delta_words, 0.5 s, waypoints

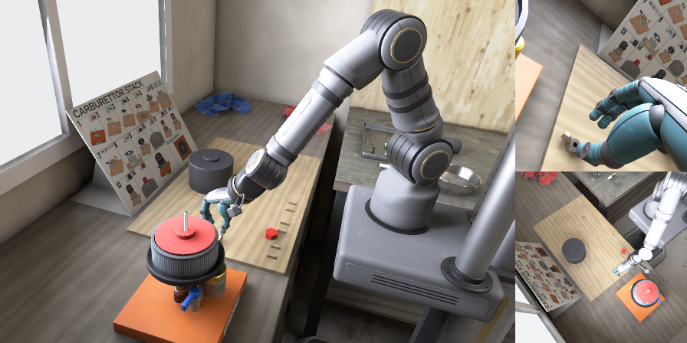R -45 528 671, -1 100 1, -80 -2 61, 27, tips 13 19 105, 20 59 106, 6 60 105. Base. Camera 1430, 4 49 87, 100 -9 0

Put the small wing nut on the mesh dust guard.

R down 21 away 13 tipnear 1 open 1t500500500i500500500m500500500 B500500500
